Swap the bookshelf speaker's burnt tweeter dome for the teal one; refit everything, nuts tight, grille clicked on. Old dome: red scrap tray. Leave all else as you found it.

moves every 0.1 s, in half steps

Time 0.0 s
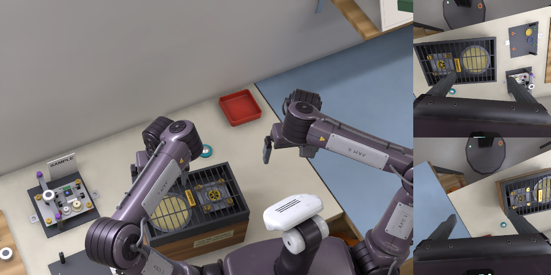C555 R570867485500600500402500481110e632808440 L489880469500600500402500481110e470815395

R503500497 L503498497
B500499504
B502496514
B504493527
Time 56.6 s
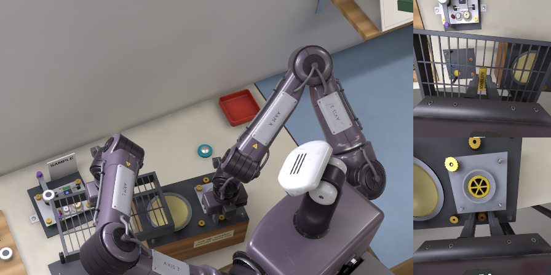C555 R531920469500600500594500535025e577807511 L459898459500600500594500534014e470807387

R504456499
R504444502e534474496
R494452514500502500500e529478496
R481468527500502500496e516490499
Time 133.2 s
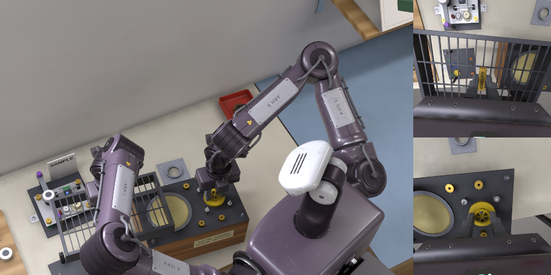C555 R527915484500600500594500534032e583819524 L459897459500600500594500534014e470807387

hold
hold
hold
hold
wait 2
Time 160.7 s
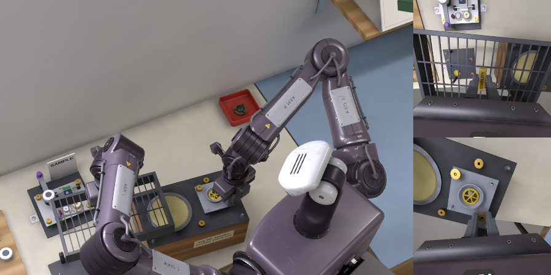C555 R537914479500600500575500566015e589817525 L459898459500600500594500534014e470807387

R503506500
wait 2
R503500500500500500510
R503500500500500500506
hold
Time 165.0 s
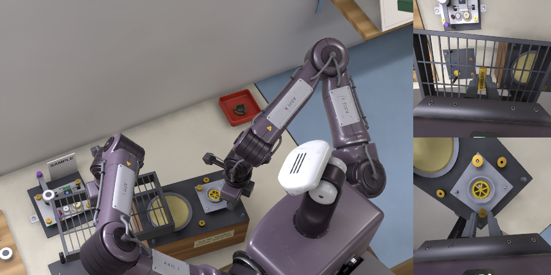C555 R539914478500600500542500591021e589816524 L459897459500600500594500534014e470807386

R502498514
R476500521
R468500515
R480500499
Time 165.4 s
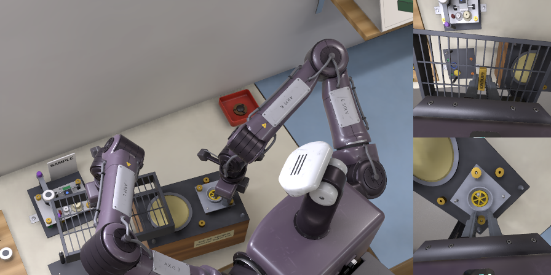C555 R535914480501600500542500591021e589817524 L459897459500600500594500534014e470807387

R504498483e489494494
R530498479e506492498
R536498487e515498505
R527498500
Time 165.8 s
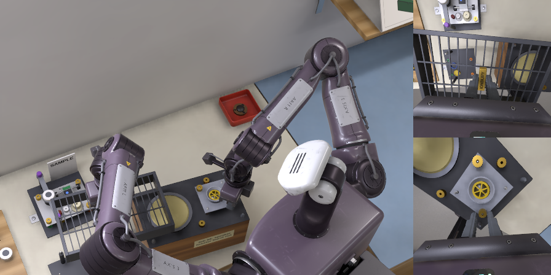C555 R539914478500600500542500591021e589816524 L459898459500600500594500534014e470807386

R503498513
R478500520
R468500515
R476500500
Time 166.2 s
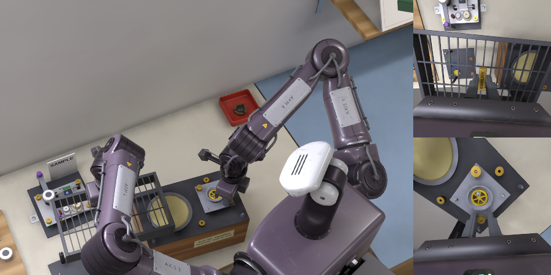C555 R535914480501600500542500591021e589816524 L459898459500600500594500534014e470807387

R499500484
R528498478
R534498484
R513498499
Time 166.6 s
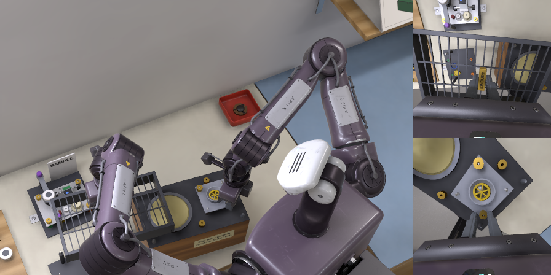C555 R538914478500600500542500591021e588816524 L459897459500600500594500534014e470807386

R497498508500476500500
R495498507500432500500e502488493
R498500504500426500500e502486493
R501500501500462500500
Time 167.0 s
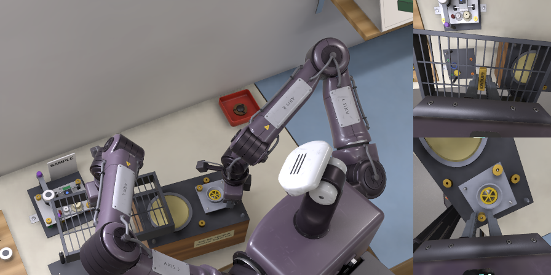C555 R537914479500600500503500600021e589814523 L459898459500600500594500534014e470807387

hold
R506498498
R506498498499500501479
hold
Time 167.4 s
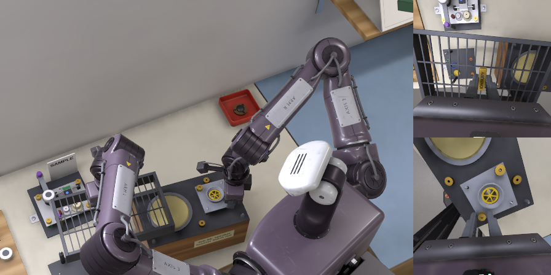C555 R537914479500600500501500600021e589814523 L459897459500600500594500534014e470807386

hold
hold
hold
hold
R501500501501526499500
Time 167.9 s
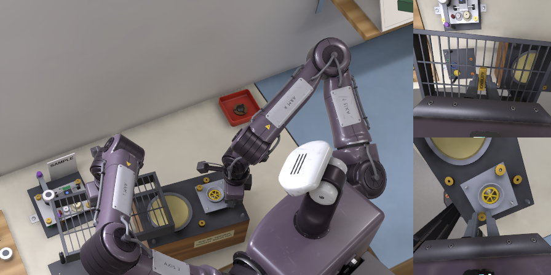C555 R537914479500600499501501600015e589814523 L459897459500600500594500534014e470807387

R501500501501570499500
R501500501500598500500e497512505
R501500501501608501500
R503500500503586500500
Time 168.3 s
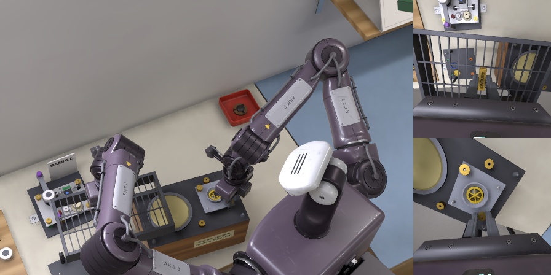C555 R537914479500600500567500574015e589817524 L459897459500600500594500534014e470807387

R503500500501542499500
R503500500500514500500
hold
hold
R503500500500502500510
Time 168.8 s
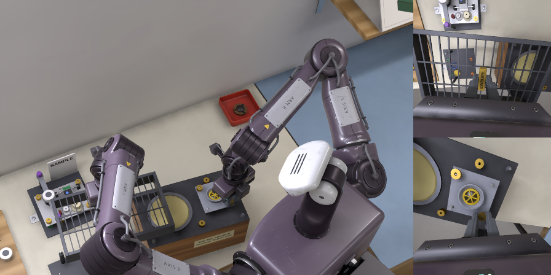C555 R537914479500600500574500567015e589818525 L459897459500600500594500534014e470807387

R503500500500502500506
hold
hold
hold
hold
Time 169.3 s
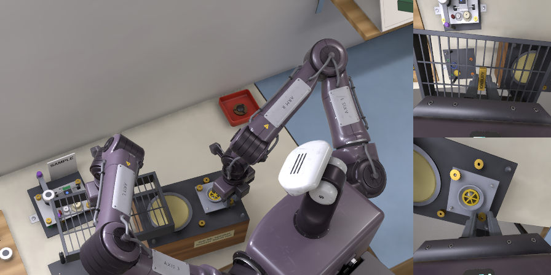C555 R537914479500600500575500567021e589818525 L459898459500600500594500534014e470807387

R503498497
hold
R501490499
R503478500
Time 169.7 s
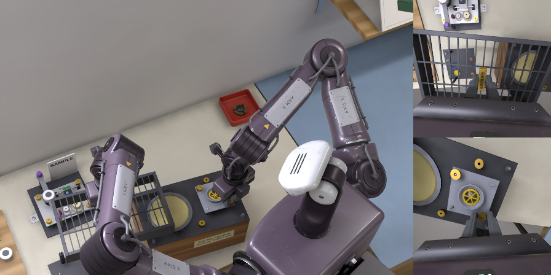C555 R537914479500600500575500566021e589817525 L459897459500600500594500534014e470807387

R497472508500506500500
R485472522500514500500
R469478538500522500504
R457490554500528500500
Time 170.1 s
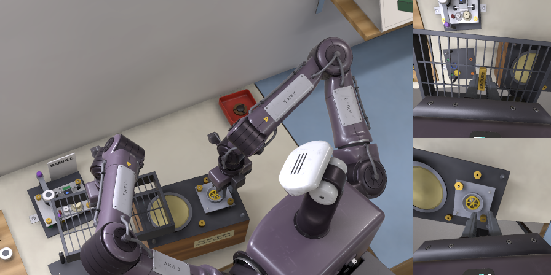C555 R533908484500600500581500559021e591816524 L459897459500600500594500534014e470807387

R453498561500532500500e490504498
R453500561501534501500e485490489
R462502547501528501500e485486486
R479508527501516501500e485496492
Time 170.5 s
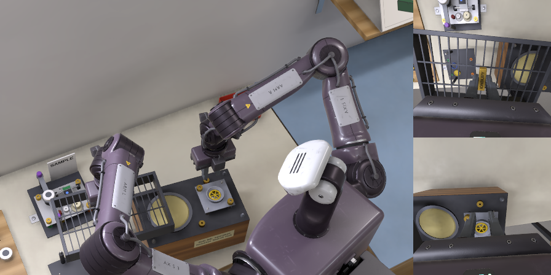C555 R522908497500600500593500538025e588815523 L459898459500600500594500534014e470807387

R492508512501508501500
R501504504
hold
hold
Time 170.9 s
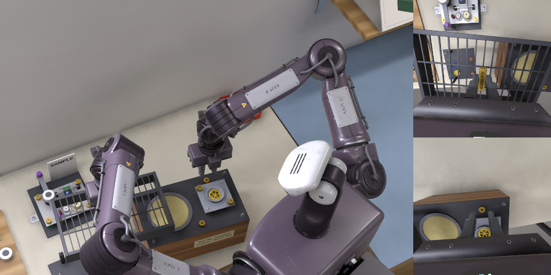C555 R521910499500600500594500534025e588815523 L459897459500600500594500534014e470807386

hold
R503508497
R503520497
R503536497
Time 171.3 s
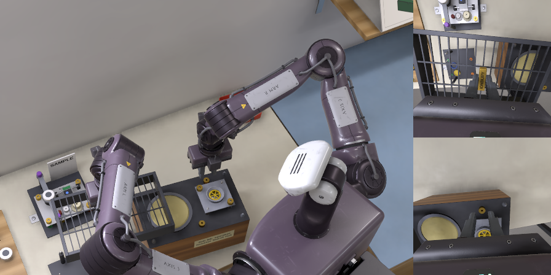C555 R521912498500600500594500535025e587816523 L459897459500600500594500534014e470807386

R504544499
R504538499
R503524500
R504510499
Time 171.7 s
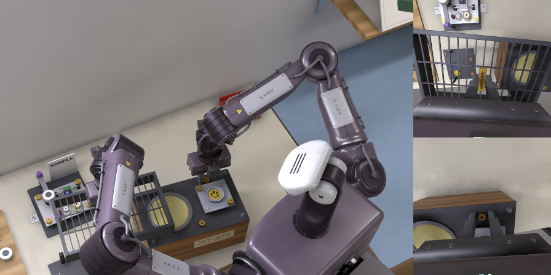C555 R521920498500600500594500535025e584821525 L459898459500600500594500534014e470807386

hold
R503498497
R501498499500500500475
hold
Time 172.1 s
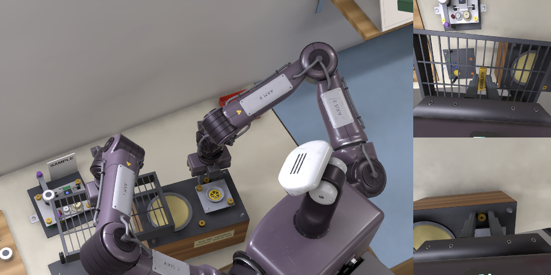C555 R521921498500600500594500535025e584821525 L459897459500600500594500534014e470807386

hold
hold
hold
hold
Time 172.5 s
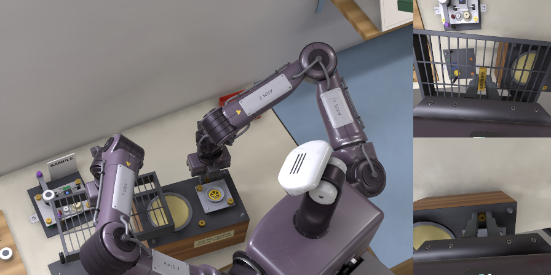C555 R521921498500600500594500535015e584821525 L459898459500600500594500534014e470807386

hold
hold
R503486500
R503470500
R504452499
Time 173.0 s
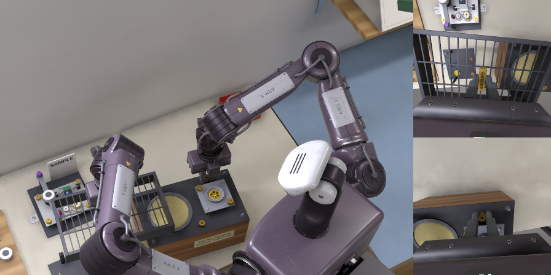C555 R521916498500600500594500535015e585819524 L459898459500600500594500534014e470807386

R506444498
R512454495500508500500e515478492
R520474493500518500500e514486498
R529488490500526500500
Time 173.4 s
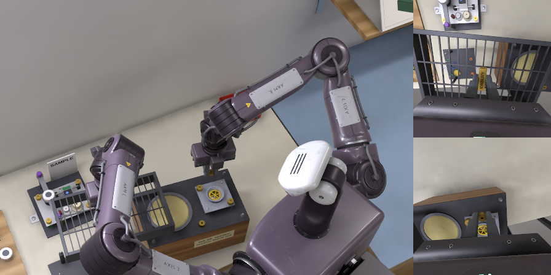C555 R524908497500600500597500526015e589815523 L459897459500600500594500534014e470807386

R532496488500532500500
R535502488500534500500
R532502488499532499500
R523508490499522499500
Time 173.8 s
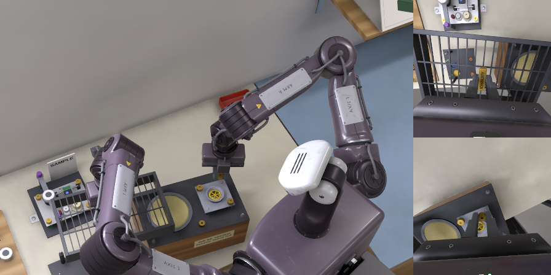C555 R530908495500600500600500502015e594816526 L459897459500600500594500534014e470807387

R516512494500510500500
R509508498500504500500
hold
R501500499
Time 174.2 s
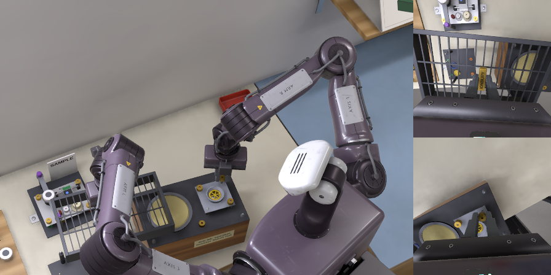C555 R531910494501600500600499498015e594817526 L459897459500600500594500534014e470807387

hold
hold
R504504499
R504510499
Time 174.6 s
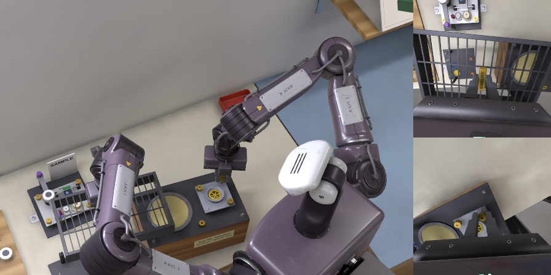C555 R531911494501600500600499499015e594818526 L459897459500600500594500534014e470807387

R504512499
R503512500501500501500
R503512500
R503510497
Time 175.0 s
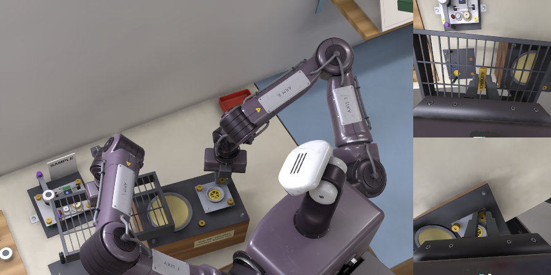C555 R532914494500600500600500498015e593819527 L459897459500600500594500534014e470807387

R503506497
hold
hold
R503500500500500500510
R503500500500500500506
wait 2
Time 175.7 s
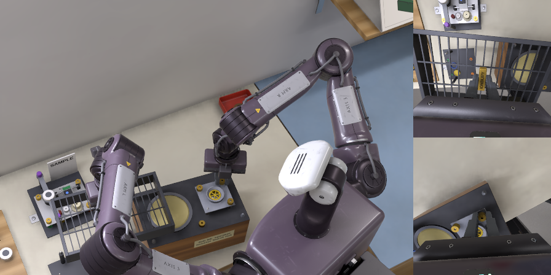C555 R532914494500600500600500498016e593820527 L459897459500600500594500534014e470807387

hold
R503500497
R503500497500524500500
R503498497500568500500e501506504
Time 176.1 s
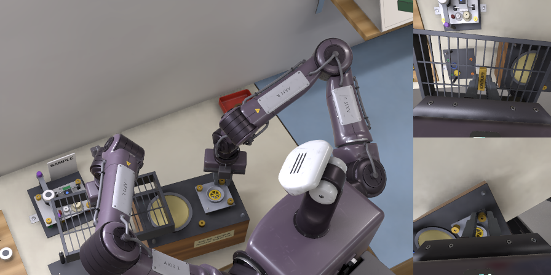C555 R532915494500600500600500491021e593820527 L459898459500600500594500534014e470807387

R502496493500574500500
R500496482500538500500
R509498495
R525498531
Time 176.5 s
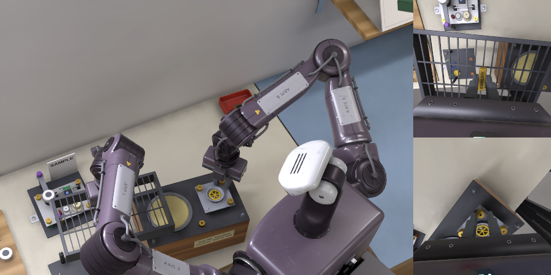C555 R532914493500600500591500458021e593821528 L459897459500600500594500534014e470807387

R522498542
R500498518
R480498486
R471500459
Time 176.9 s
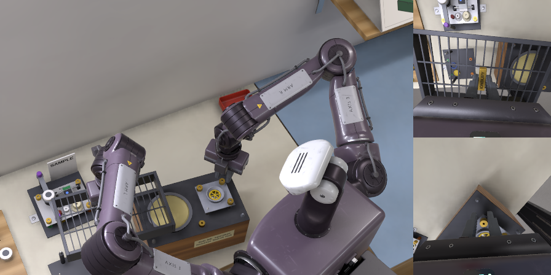C555 R532914497501600500591499458022e594822528 L460897460500600500594500534014e470807387

R484500455
R504500475e493494495
R525500507
R536498543
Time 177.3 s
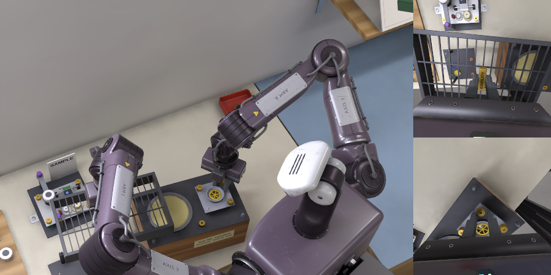C555 R531914492501600500591499458021e593821527 L459898459500600500594500534014e470807387

R524498545
R500498521
R477498486
R470498457
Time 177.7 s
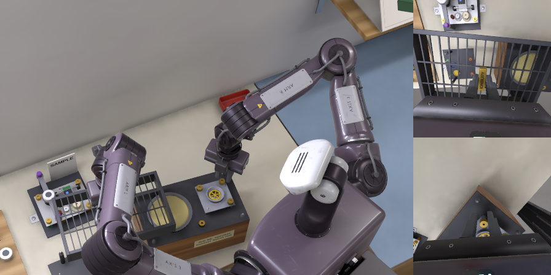C555 R532914497500600500591499458022e594821528 L460897460500600500594500534014e470807387

R483498454
R503498473
R525498507
R537498542e549502513
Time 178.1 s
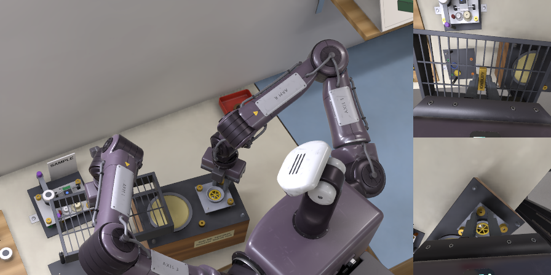C555 R531914491501600500591499459021e592821528 L459898459500600500594500534014e470807387

R526500547e538500509
R499500520
R477498486
R471498459
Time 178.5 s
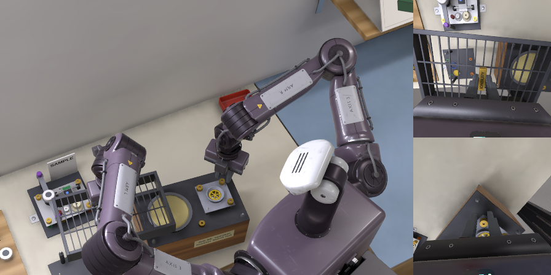C555 R532914497500600500591500458021e594821528 L460897460500600500594500534014e470807387

R483498456
R503498476
R521498503
R528498529
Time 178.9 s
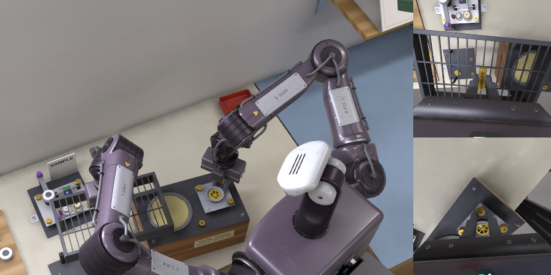C555 R531914492501600500591499459021e592821528 L459898459500600500594500534014e470807387

R518500532
R500500521
R489498499
R482498473
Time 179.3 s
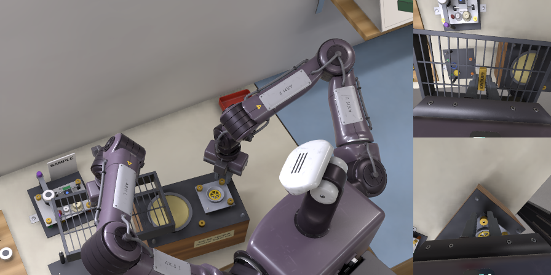C555 R532914497500600500591499458021e594822528 L460897459500600500594500534014e470807386

R488498465
R504498475e492494494
R519500497
R524498524
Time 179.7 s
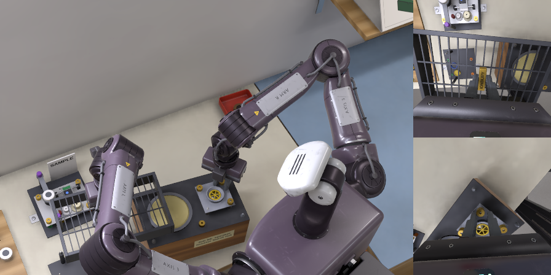C555 R531914492500600500591500459021e592821527 L459898459500600500594500534014e470808386

R516498534
R502498523
R489498499
R482500473
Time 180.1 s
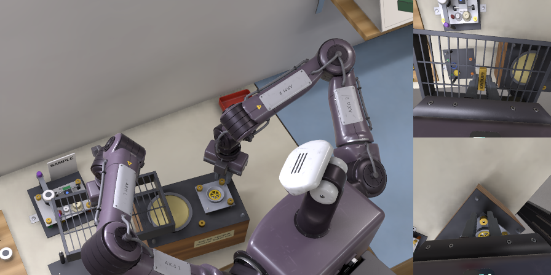C555 R532914497500600500591500458021e594821528 L460897459500600500594500534014e470807386

R489500467
R504498475
R519498497
R524498524
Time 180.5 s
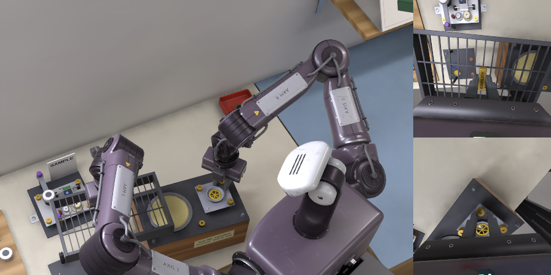C555 R531914492500600500591500459021e592821528 L459898459500600500594500534014e470808386

R517500525
R502500506
R493500493500476500500e482490492
R495498491500432500500e488484489
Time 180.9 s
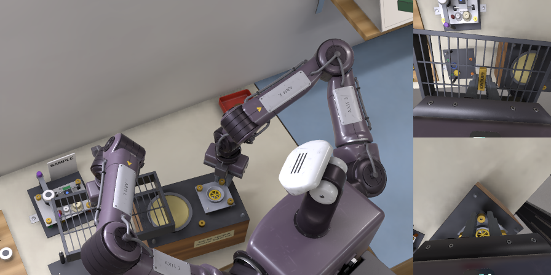C555 R532914495500600499594500466021e594821528 L460897459500600500594500534014e470807386

R499498496500428500500e493488493
R501498499501462501500
hold
R504500502500500500500
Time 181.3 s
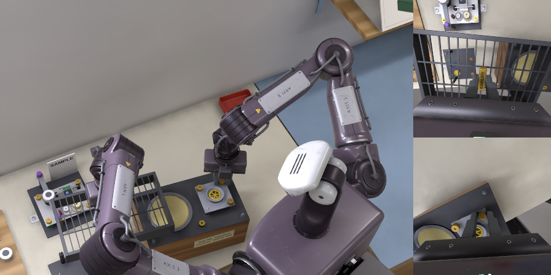C555 R531914494500600500600500499021e593819527 L459898459500600500594500534014e470807387

R503498500500502500479
hold
R503498497500500500500
hold
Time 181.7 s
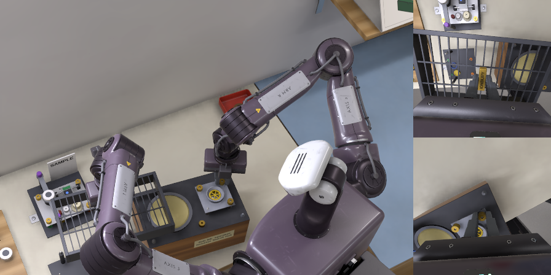C555 R532914494500600500600500498015e593819527 L459898459500600500594500534014e470807387

hold
hold
R503500497500524500500
R503500497500568500500
R503500497500598500500e497508503
